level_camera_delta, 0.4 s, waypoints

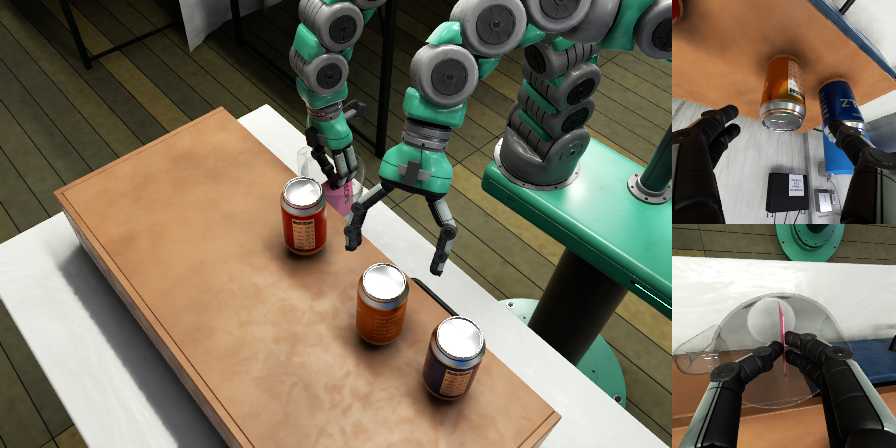R -1 845 782, 11 99 -12, 68 -16 -72, 0, tips 0 -9 145, 12 7 146, -12 6 147. L 80 672 488, -21 82 -53, 93 0 -37, 100, tips 0 59 146, 12 -58 147, -12 -58 147. Camera 973, 0 78 62, 100 0 0

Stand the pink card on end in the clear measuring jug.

R500499500501500501505t500497500i500504500m500503500 L500500500501499501501t500500500i500500500m500500500
